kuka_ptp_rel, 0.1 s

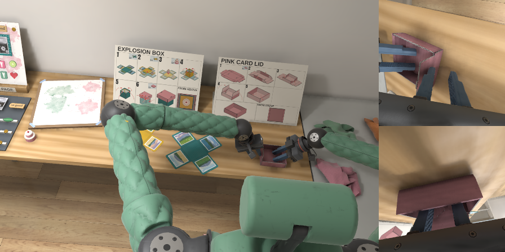R joints 77 56 -102 102 117 -41 -62, 743 -206 18, 4 68 -74, -100 5 0, 30. L joints 86 26 -108 103 79 -43 80, 727 -107 44, 12 -47 -88, 4 88 -46, 26. Torso joints 690. Base. Camera -249 225 1314, 66 -2 -75, 4 -100 6

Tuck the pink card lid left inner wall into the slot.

L: PTP_REL {A1 -0.54, A2 -0.21, A3 0.19, A4 0.49, A5 -3.74, A6 0.71, A7 3.14}
L: GRIP(26.0)
